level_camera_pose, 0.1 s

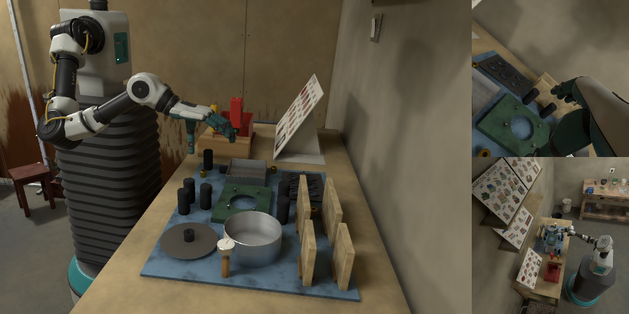R -56 324 832, 36 93 -8, 93 -37 -4, 96, tips 15 -12 123, 21 106 124, 4 106 125, -13 107 122, -28 104 102. Base. Camera 505, 1 40 92, 100 -3 0
R486581458536593492593463496096t500500500i500500500m500500500r500500500l500500500 B500500500

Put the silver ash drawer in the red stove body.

R489583463532595495594468493096
